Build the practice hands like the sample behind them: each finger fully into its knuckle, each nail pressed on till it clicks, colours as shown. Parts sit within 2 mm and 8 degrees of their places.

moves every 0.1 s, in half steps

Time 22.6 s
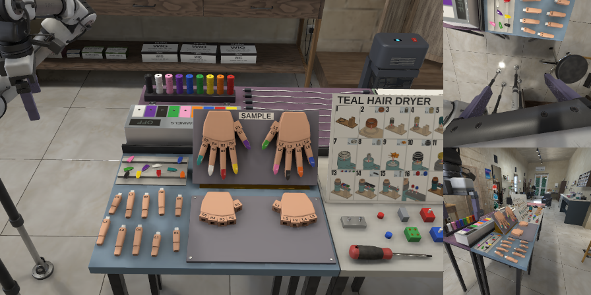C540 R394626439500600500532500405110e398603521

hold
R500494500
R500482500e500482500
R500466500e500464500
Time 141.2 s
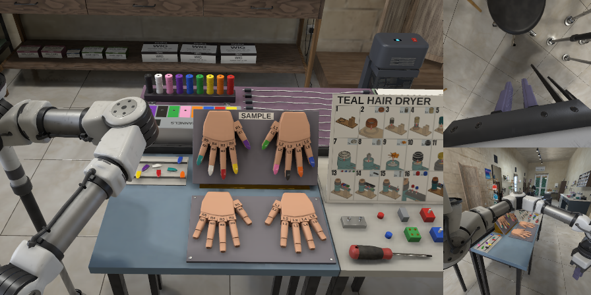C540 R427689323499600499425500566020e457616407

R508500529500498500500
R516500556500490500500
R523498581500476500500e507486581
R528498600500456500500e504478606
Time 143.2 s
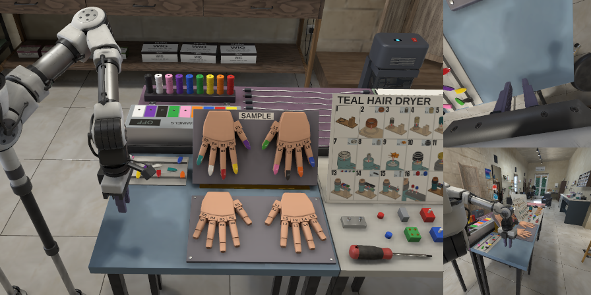C540 R441688419500600499501499400022e413605501

R486498602501418502500e382524559
R486498602501418502500e379524549
R484500604501420502500
R483500605501420502500
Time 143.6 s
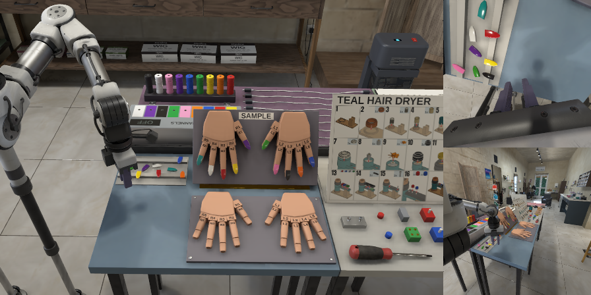C540 R438688440500600498556499417022e387608512

R483500605501422502500
R482502610503430500500
R482506613503442500500e397496494
R484514594501462502500e419496494
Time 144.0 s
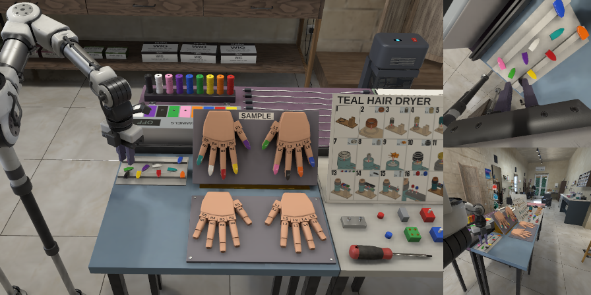C540 R434689462500600499589500454022e363608513

R490520566500480500500
R495522536
R499516516
R500508503
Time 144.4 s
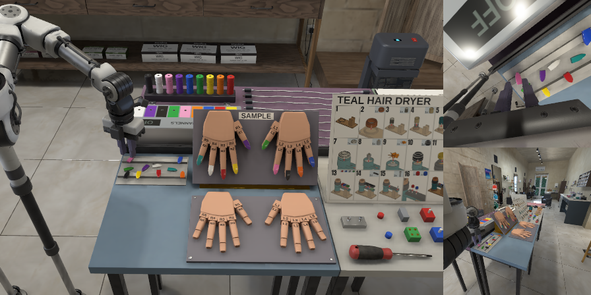C540 R433692472500600499593500462022e356609513

hold
hold
hold
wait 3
R503506500
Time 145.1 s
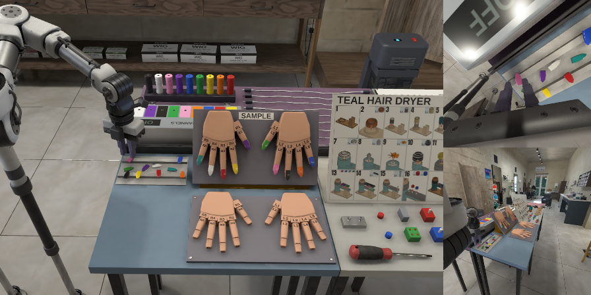C540 R433693472500600499592500462022e357609513

R506512498502502499500
R506516498
R502516499502502499500
R500514500
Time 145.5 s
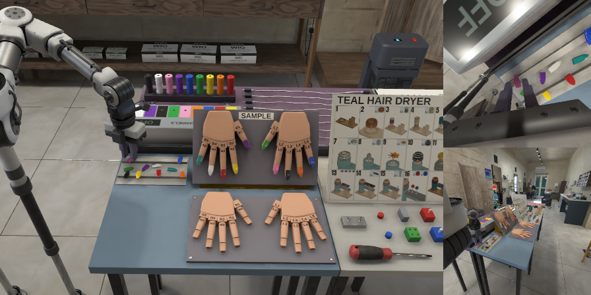C540 R434696471501600500592499461022e358611514

R500512500
hold
R500504500
R500502500
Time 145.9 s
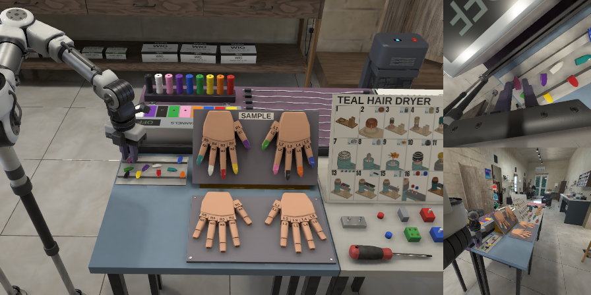C540 R434697471501600500592499461022e359612514

R500502500500500500478
hold
hold
hold
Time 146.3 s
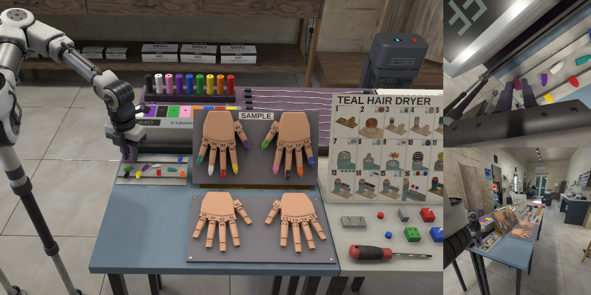C540 R434697471501600500592499461014e359612514

hold
hold
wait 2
R502486499
R505472496
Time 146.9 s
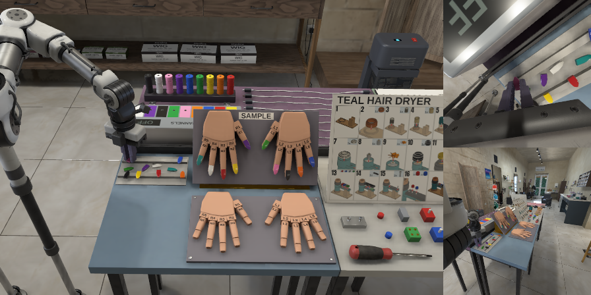C540 R434697471501600500592499461012e359611514

R523458484500506500500
R544456468500518500500
R573468451500540500500e598488502
R590484437500560500500e627498497
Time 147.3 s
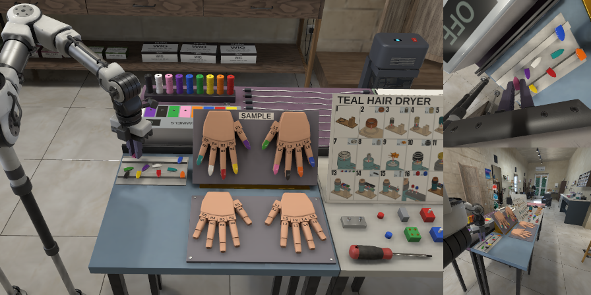C540 R442689466501600500586499449012e369608514

R598494431500572500500
R597498432500578500500
R595500433500582500500
R594500435500584500500e617518467
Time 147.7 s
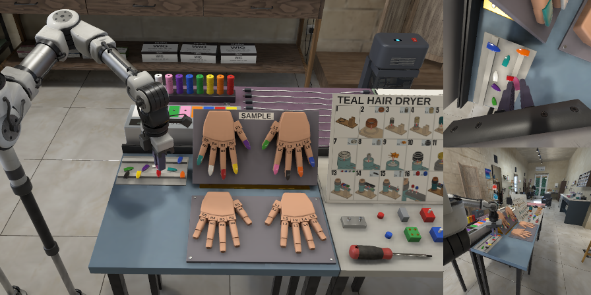C540 R462688452500600500547500412012e396612511

R594500435500582500500e610514460
R594500435499582498500e604518454
R594500435499582498500e599522448
R594500435499582498500e596520441
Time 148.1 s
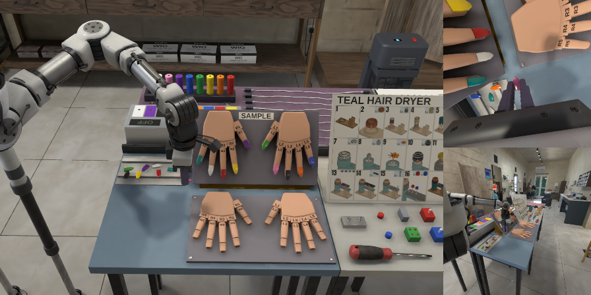C540 R481688438500600500490500400012e418616501

R594500435500582500500
R594500435502584499500
R594500435500584497500
R594500435499582498500e572520423
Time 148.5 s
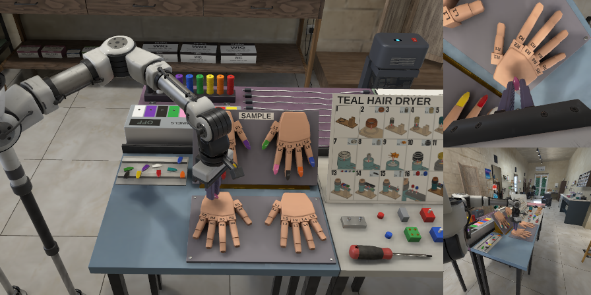C540 R500688425500600500436500423012e436621487

R594498435499582498500e569514416
R595498433499582498500e565514408
R595500433500584497500e561516402
R595500436502582499500e555514391
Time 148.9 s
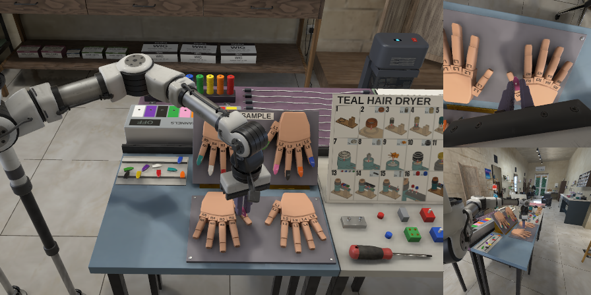C540 R519688411500600499404500471012e450624468

R598502434500574497500e554516377
R598504434500562497500
R581512444500542497500
R559520462500522497500
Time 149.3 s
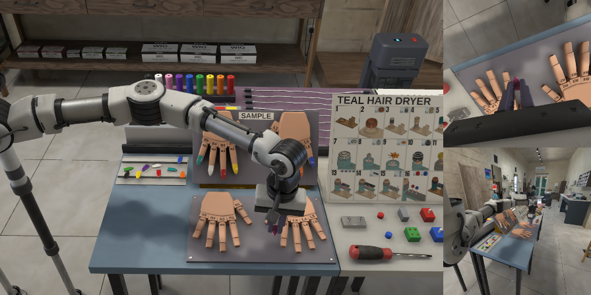C540 R538689398500600500401500514012e459628442

R534522481
R516518495
hold
R501504502500500500500
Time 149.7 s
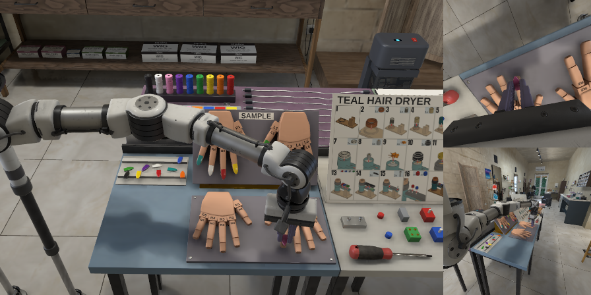C540 R542693395501600500402501517012e460631434

R500500500
hold
hold
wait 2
R500504500498500501500
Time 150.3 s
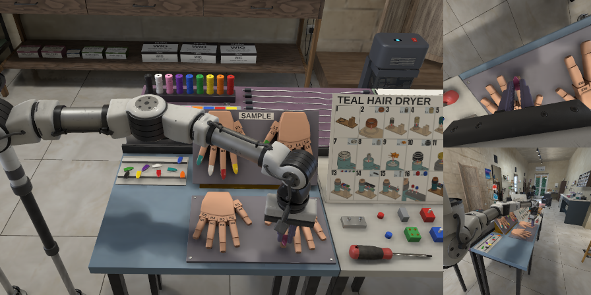C540 R542693395501600500402501518012e460631434

R498510501
R498514501
R500514500
R500514500
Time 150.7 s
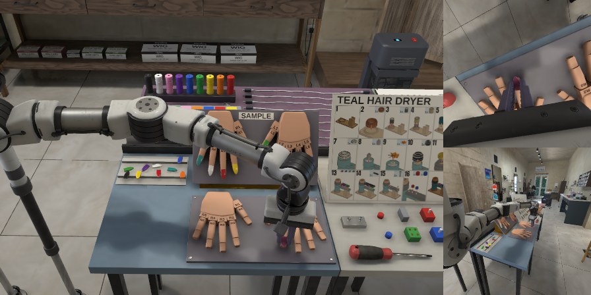C540 R542695395500600499402500518012e460633434

R500516500
R501518502
R501522502
R500524500
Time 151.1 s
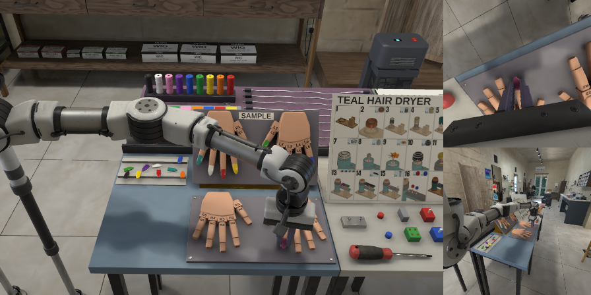C540 R542696395501600499402501518012e460633434

R500526500
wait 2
R501520502
R500512500
R500506500
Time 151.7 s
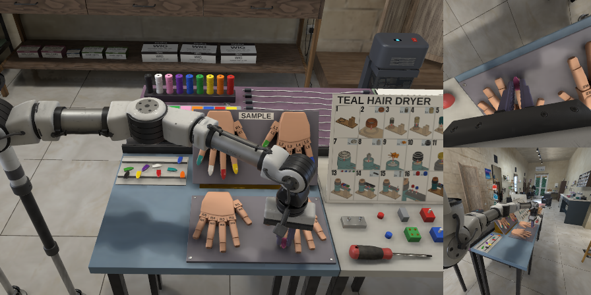C540 R542696395500600499402501518012e460633434

R500502500501500502510
R500502500501500502506
hold
hold
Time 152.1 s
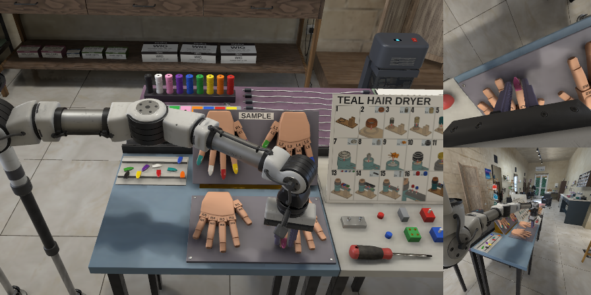C540 R542696395500600500402500518019e460633433

hold
hold
R501498502
R501492502
R500486500
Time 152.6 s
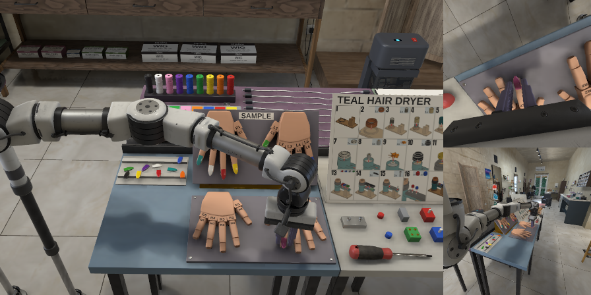C540 R542695396500600500402500518018e460633433

R499486498
R500488500
hold
hold
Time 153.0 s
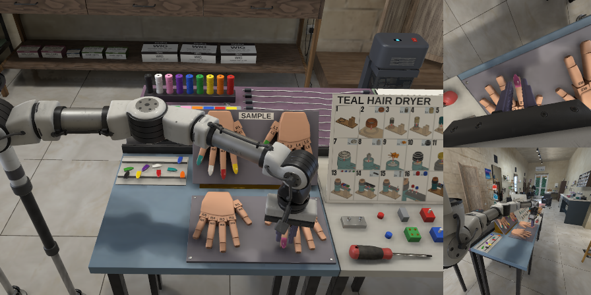C540 R542693395500600500402500518018e460632433

hold
R500500500500500500482
hold
hold
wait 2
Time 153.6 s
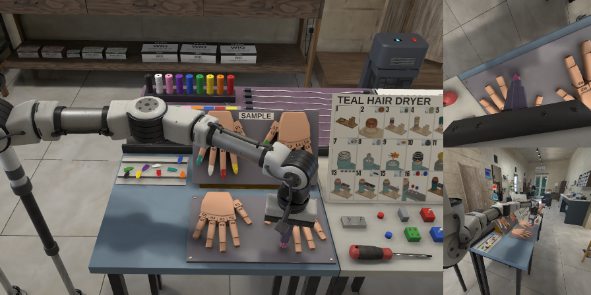C540 R542693395500600500402500518000e460632433

hold
R500502500
R500506500e500496503
R500512500
R500518500
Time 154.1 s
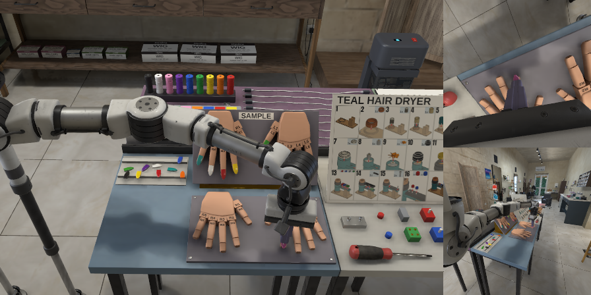C540 R542694396500600500402500518000e460632433

R499524498
R500528500
R500534500
R500540500
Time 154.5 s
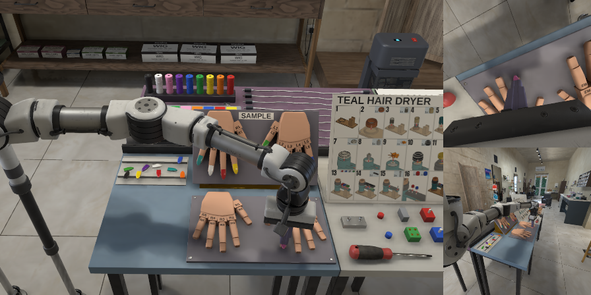C540 R542695396501600500402501517000e460633433

R499540498
R499542498
hold
hold
R500530500
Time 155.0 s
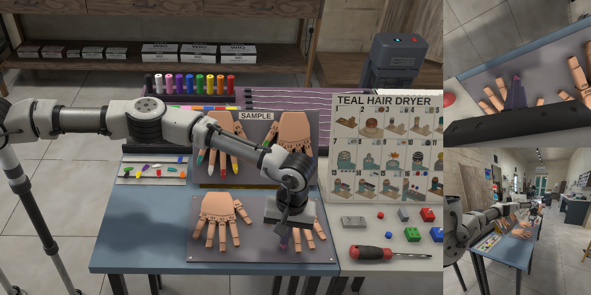C540 R542695396501600500402501517000e460633433

R500518500
R500508500
R500498500
R500494500
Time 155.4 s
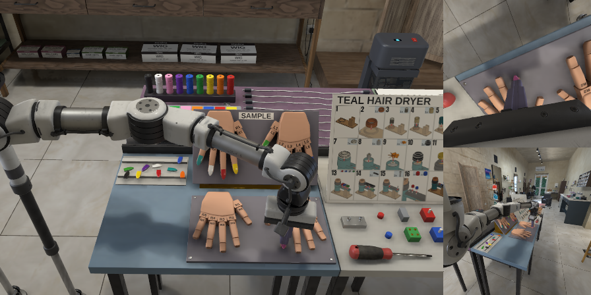C540 R542695396500600500402500518000e460633433

R500490500
hold
hold
hold
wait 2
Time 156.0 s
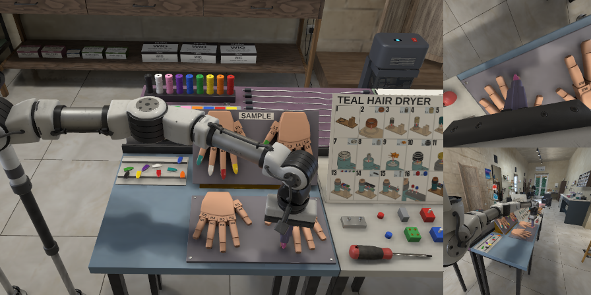C540 R542694396500600500402500518000e460632433

R497490502500500500516
R489480509
R469472522500492500500e489474567
R443474537500484500500e480470604
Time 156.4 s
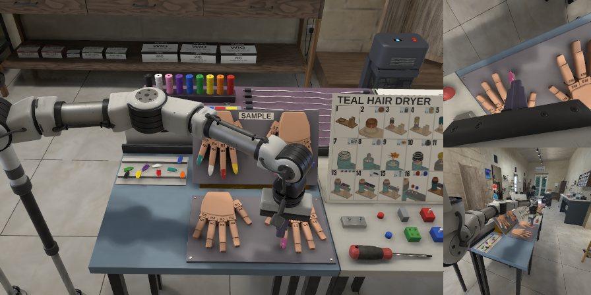C540 R538690398500600500401500514005e460629439

R418482554500466500500e465476634
R402492563498450501500e455480637
R396498568498438501500e447480627
R395502567500432503500e439482616
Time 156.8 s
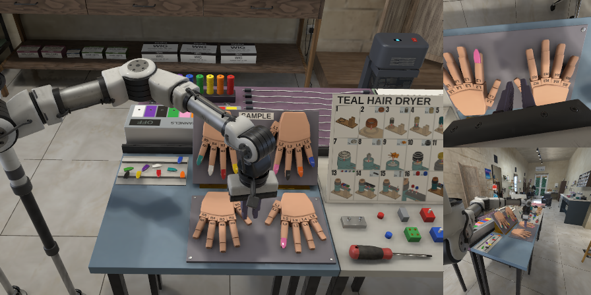C540 R519688411501600499402500479016e451625466

R395500567500430503500e432484608
R395500567501430502500e428486599
R395500567501432502500e425482589
R395502567498432501500e417482585
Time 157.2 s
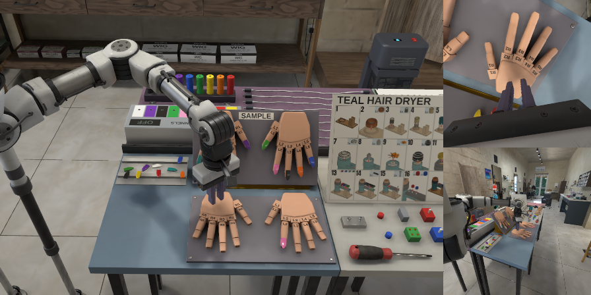C540 R497688424501600500423500436016e437621487

R395502567498430501500e412480579
R396500568500430503500e407482573
R395500567500430503500e400484567
R395500567501430502500e396484561
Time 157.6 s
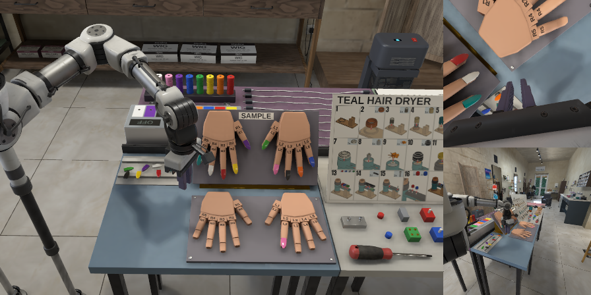C540 R476688438501600499462499407016e418617502

R395500567501430502500e389480553
R396500568501430502500e382480547
R396502568500432503500e374484540
R396500566500434500500e370484528
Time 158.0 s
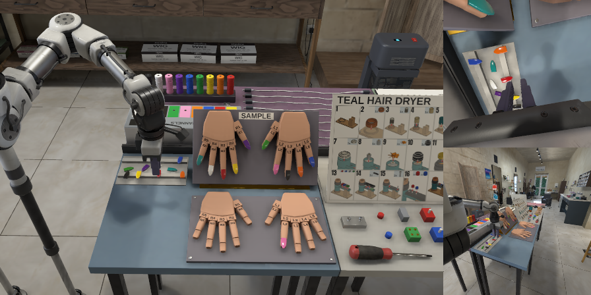C540 R455688451500600499509499400016e394614512

R400504563500442500500e364484520
R404508559501454502500
R426516548500472503500
R449522532498488501500
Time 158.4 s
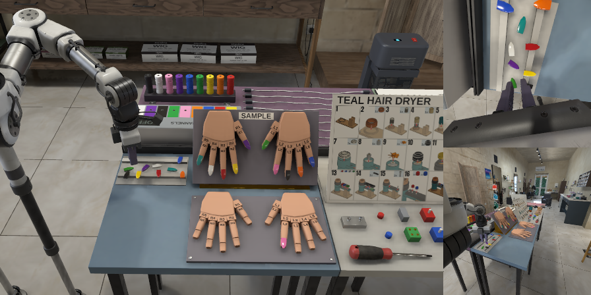C540 R438690462501600499537499407016e368612515

R475522517
R489516509501500502500
hold
R500504500
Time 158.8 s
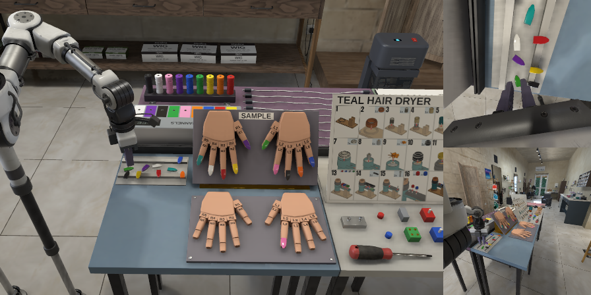C540 R435693464500600499537499407016e364614515

hold
hold
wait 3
R500506500
R500512500
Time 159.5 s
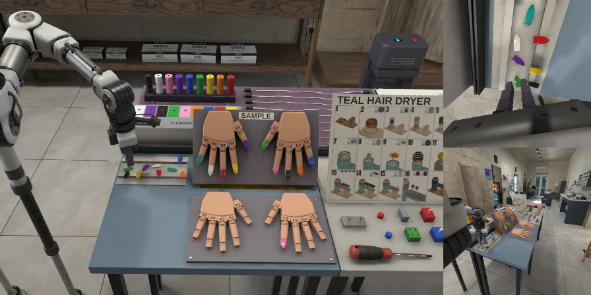C540 R435693464500600499537499407016e364614515

R500516500
R500518500
R500516500
R500514500
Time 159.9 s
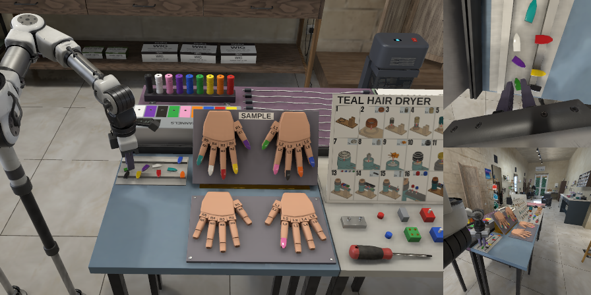C540 R435697464500600499537499407016e365616516

R500510500
R500510500502498499500
R500508500
R500506500500500500500e504496499
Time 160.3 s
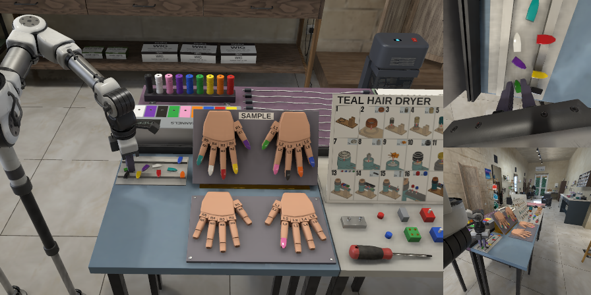C540 R435699464500600500538500408016e365617516

hold
R500502500
hold
hold
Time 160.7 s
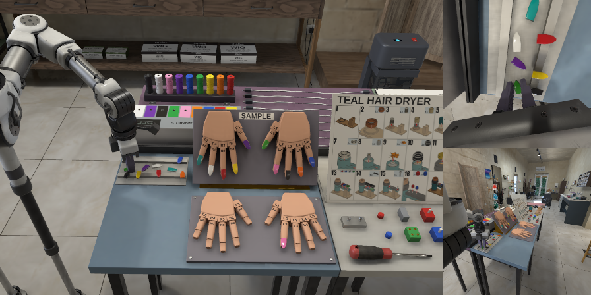C540 R435699463500600500538500407016e366617516

hold
R500500500500500500484
hold
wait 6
R500488500
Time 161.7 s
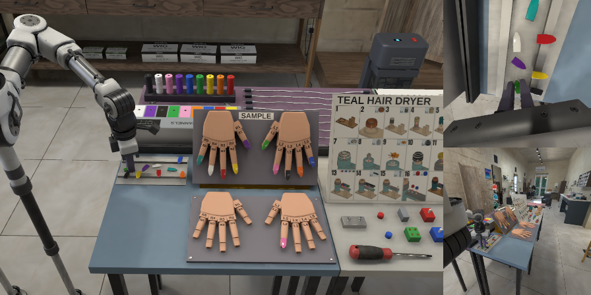C540 R435699463500600500538500407013e366617516

R502472499
R511456494500502500500
R527448486500510500500
R558456470500528500500
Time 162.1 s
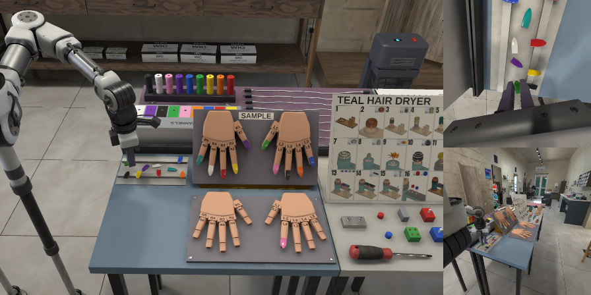C540 R438692462500600500535500406013e367613515

R584472455500548500500e608494495
R598488447500564500500e624502490
R599496448500574500500e622508481
R598500447499580498500
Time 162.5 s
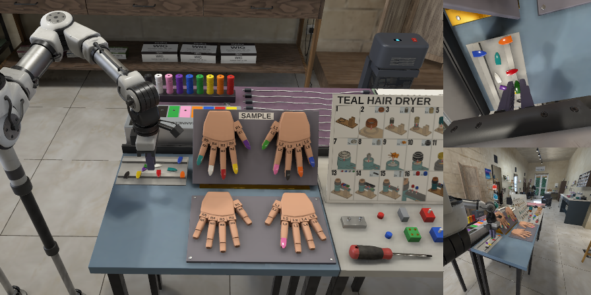C540 R456688453500600500494500400013e391613513

R598500447499582498500
R598500447500580500500e607520462
R599500448500580500500e602516456
R599500448499580498500e594518452
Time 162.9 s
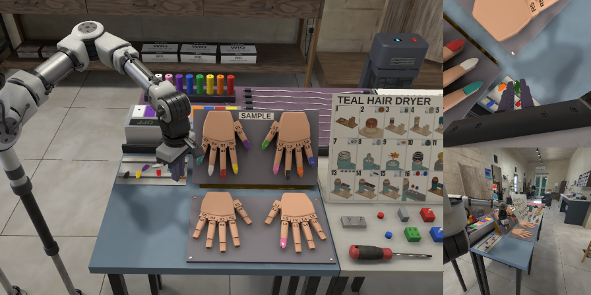C540 R476688442499600499441499419013e413618505

R597500449500580497500e588518447
R596500448500580497500e586514438
R596500448502580499500e582514433
R599500448500582500500e579516428
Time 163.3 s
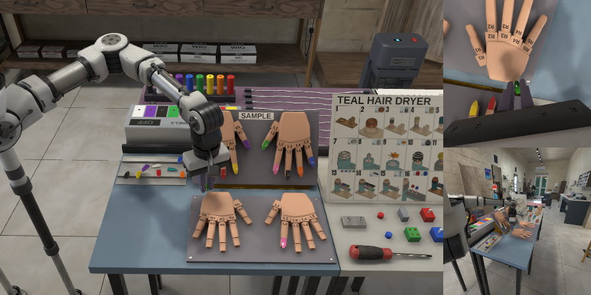C540 R496688431500600500407500464013e431621493

R599500448499582498500e573516425
R597500449499580498500
R597500449500578497500
R602504448500572497500
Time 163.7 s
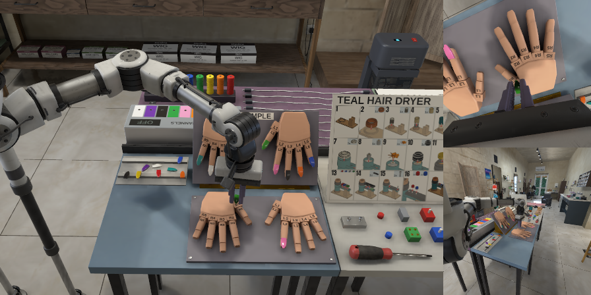C540 R516688420499600500402500520013e446625476

R599510448499564498500e558514396
R578520460499542498500
R556526474500522497500
R530526489
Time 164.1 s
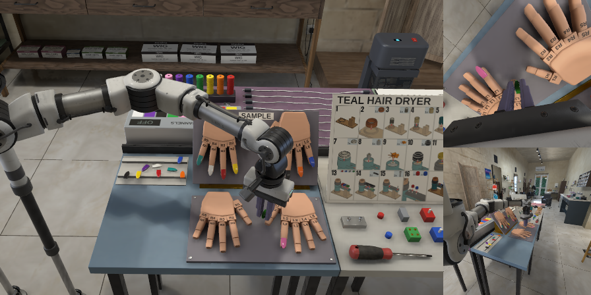C540 R532692411500600499413500550013e455629458

R513518497
R503510500
hold
hold
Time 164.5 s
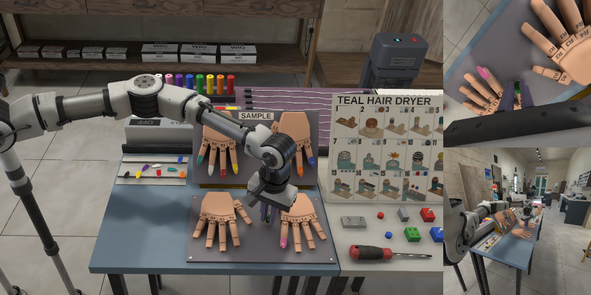C540 R533694411500600500414500550013e456630456

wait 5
R499502498
R499506498
R497510500
R498514501
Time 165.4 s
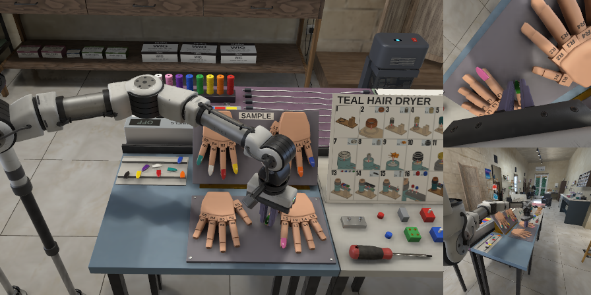C540 R533695411500600500414500550013e456631456

R500516500
R500518500
R500524500
R500526500
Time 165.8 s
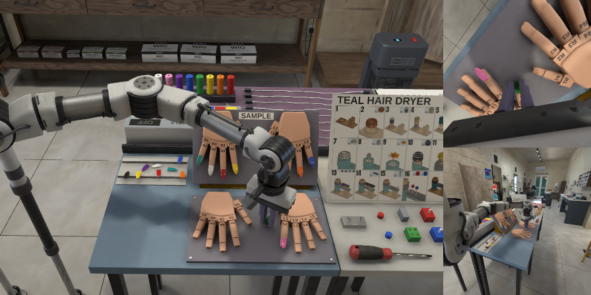C540 R533696411501600500414501550013e456632457

R500528500
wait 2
R501520502
R501512502
R502506503
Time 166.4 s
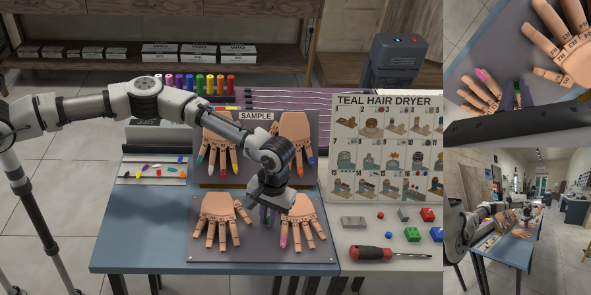C540 R533696411501600500414501550013e456632456

R502502503500500503510
R502502503498500501506
R501502502500500500500
hold
